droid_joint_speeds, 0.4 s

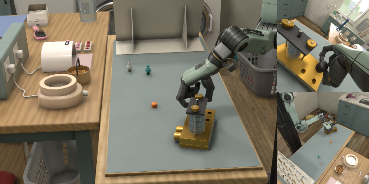R joints -37 -3 114 -31 -91 56, 475 181 72, -1 2 -100, 91 -42 -1, 8, tips 6 37 129, 39 74 130, 8 53 85, -14 50 75. Torso joints 793. Base. Camera 1059 1447 808, -26 -86 -44, -95 31 -3

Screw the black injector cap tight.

[0.00, 0.00, -0.01, 0.00, 0.00, 0.00, 1.00, 0.016, -0.007, 0.000, -0.008, 0.004, 0.000, 0.000, 0.000, 0.000, 0.000, 0.000, 0.000, 0.000, 0.000, 0.000, 0.000]
